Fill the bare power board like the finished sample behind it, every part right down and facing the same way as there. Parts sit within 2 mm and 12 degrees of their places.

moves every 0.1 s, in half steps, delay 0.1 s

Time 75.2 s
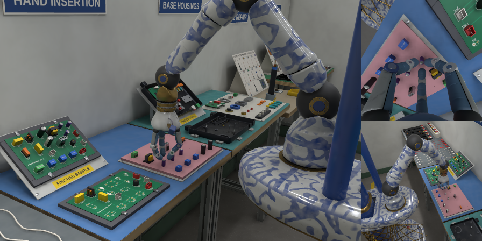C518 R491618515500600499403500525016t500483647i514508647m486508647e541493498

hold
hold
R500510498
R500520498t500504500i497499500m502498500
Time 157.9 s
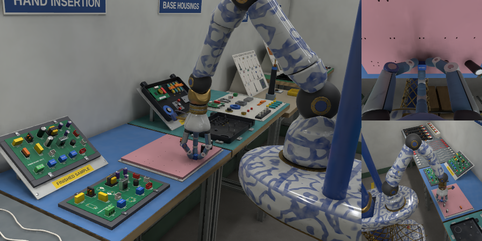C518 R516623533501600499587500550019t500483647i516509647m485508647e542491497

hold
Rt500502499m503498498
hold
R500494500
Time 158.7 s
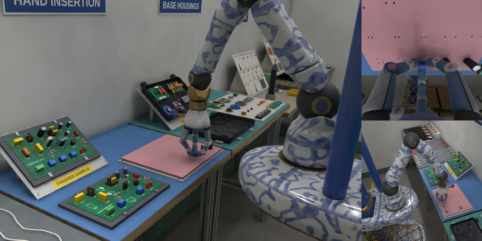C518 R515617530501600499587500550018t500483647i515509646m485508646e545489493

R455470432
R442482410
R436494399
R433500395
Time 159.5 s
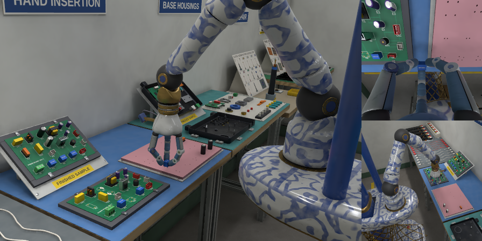C518 R490613491501600500587500550018t500483647i515509646m485508646e541491470

R433500397
R436506399
R440514405
R451524424
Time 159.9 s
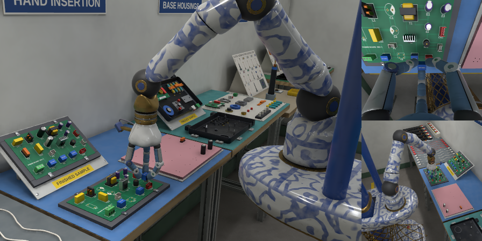C518 R477615469501600499587499550018t500483647i515509646m485508646e536498459

R466532447
R481528471
R491518488
R500508498
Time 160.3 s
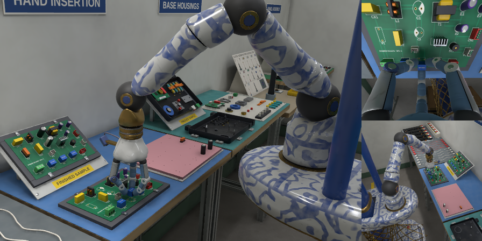C518 R472620461501600499587499550018t500483647i515509646m485508646e533504455

hold
R500500502
hold
hold
hold
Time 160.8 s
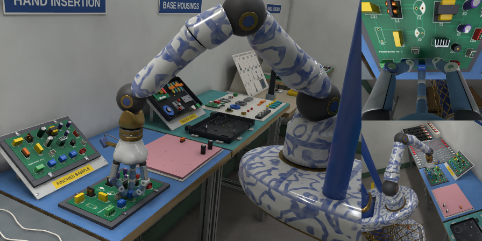C518 R472621461501600499587500550018t500483647i515509646m485508646e532504455

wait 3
R500502500
R500506500
R500508500500498500500
R500508500
R500506500
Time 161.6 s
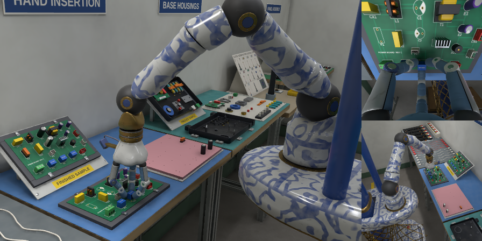C518 R472622461501600499586500551018t500483647i515509646m485508646e532505455

hold
hold
hold
R500502500
R500504500i498498499m502499499
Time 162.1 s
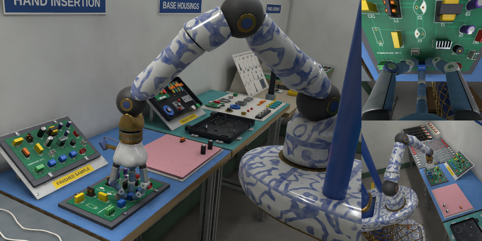C518 R472623461501600499586500551018t500483647i515509646m485508646e531505455

Rt500501500i499499500m501500500
Rt500499500i501500500m499500500
Rt500498500i501501500m499501500
Rt500498500i502501500m498501500
Rt500498500
Rt500498500
hold
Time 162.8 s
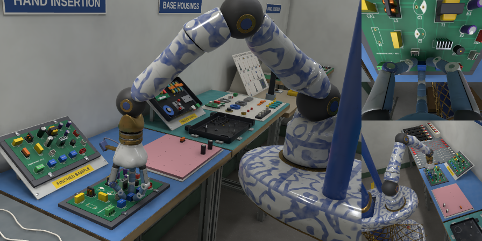C518 R472623461501600499586500551024t500480647i517510647m483510647e531506455

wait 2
R500488500
R500474502
R506458510
R515450523500498500500t500501500i499500500m501500500
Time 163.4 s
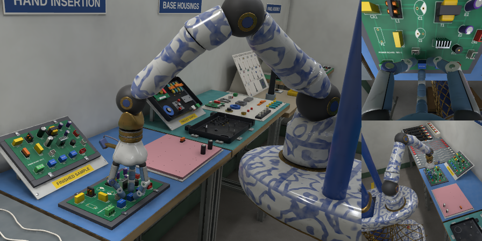C518 R472620462501600499586500551024t500480647i517510647m483510647e534503456

R530452549500496500500
R545462572500494500500
R558478590500492498500
R564492601502490498500
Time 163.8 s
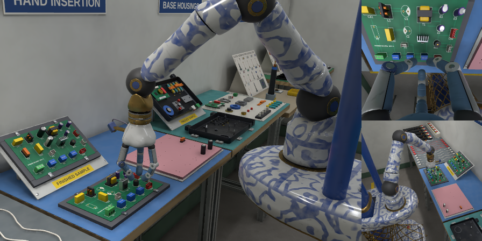C518 R479611473500600499584501554023t500480647i517510647m483510647e540494463

R569498605502490498500
R569500605500492500500
R569500607500492500500
R569500607500490498500
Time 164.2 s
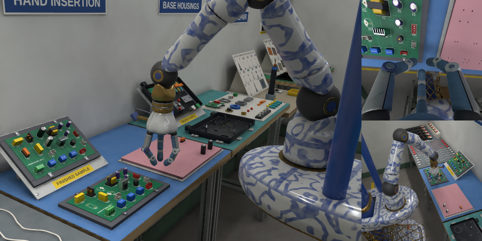C518 R493610495500600499581501559023t500481647i516510647m484510647e545488475

R569500605502490498500
R569500605502490500500
R569500605500490500500
R569500605500492498500
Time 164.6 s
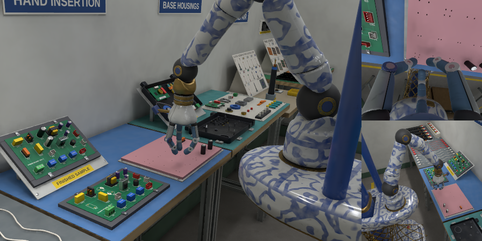C518 R507610518500600499576501565023t500481647i516510647m484510647e549485488

R566502601502492498500
R562504595502492500500
R549512578502492500500
R534520557
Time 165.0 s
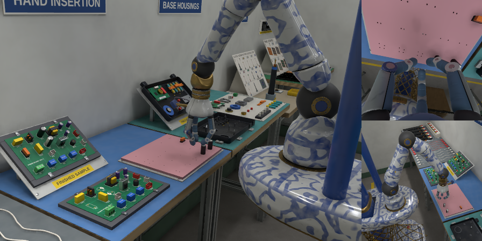C518 R520611539500600499572501569023t500481647i516510647m484510647e551486499

R519520531
R509514512
R502506502500498500500
R500502500
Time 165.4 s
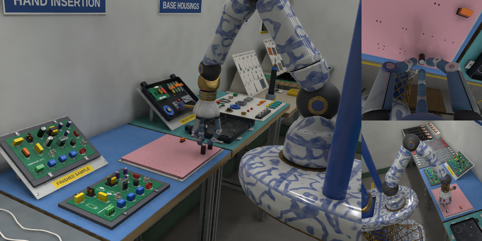C518 R524615545500600499571501571023t500481647i516510647m484510647e550487503

hold
hold
R500512500
R500522500500502500500t500503500i498498500m502499500
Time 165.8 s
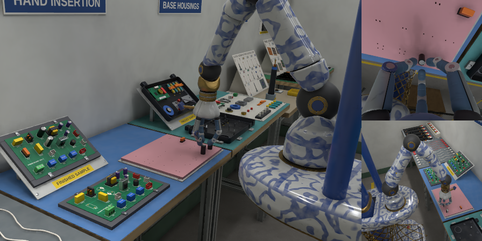C518 R524615545500600499570501571023t500481647i516510647m484510647e549488503

R500522500t500505500i496497500m504497500
R500516500t500505500i496497500
R500508500t500505500i495497500m504497500
Rt500501499i499499499m501499499
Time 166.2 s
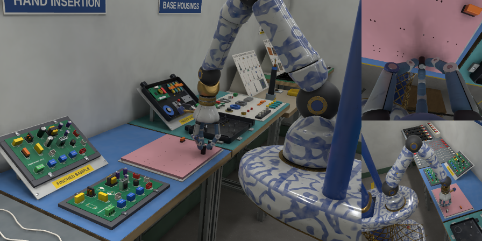C518 R524619545500600499571501571015t500485647i514508647m486508647e547490505

Rt500503498i495497497m505498497
hold
Ri496498498
R500500500
hold
R500492500
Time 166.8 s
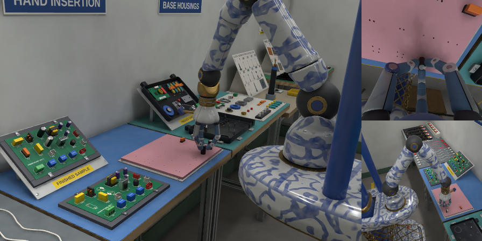C518 R524619545500600499571501570014t500485646i513507646m487507646e547490505

R498484498
R490470490
R477458477
R454444456
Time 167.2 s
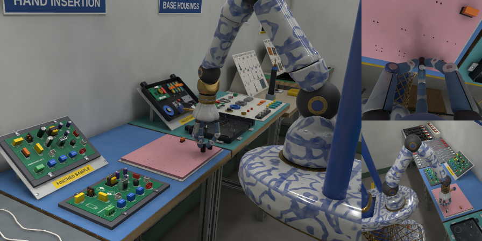C518 R522615543500600499571501570014t500485646i513507647m487508646e549487501

R433436437
R415452422
R404474410
R398490406m503498499
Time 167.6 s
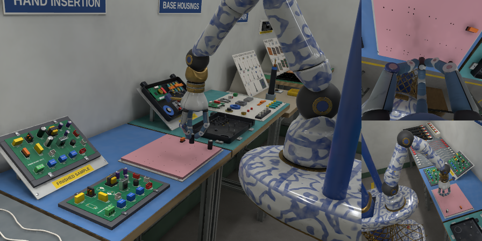C518 R508604529500600499571500571014t500485646i513507647m487508646e550485489

R398496404
R398500404
R400500406
R398500406
